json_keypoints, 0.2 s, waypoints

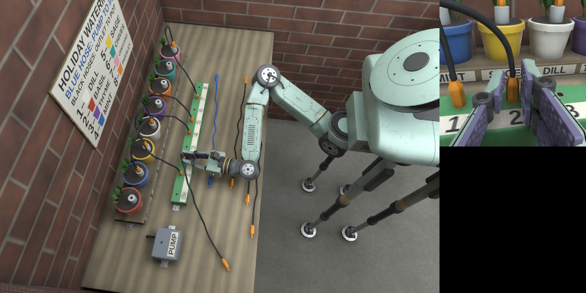R 795 150 71, 98 -14 -14, -15 -99 0, 17. Base. Camera 601 621 1131, 6 -45 -89, -99 -13 0
{"arm": {"points": [677.5, 167.4, 87.1, 797.8, 168.6, 70.5, 792.4, 131.6, 70.6]}, "base": [0.0, 0.0, 0.000]}

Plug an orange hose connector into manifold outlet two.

{"arm": {"points": [677.4, 167.5, 86.8, 798.4, 173.7, 70.0, 791.5, 126.5, 70.2]}, "base": [0.0, -0.3, 0.000]}
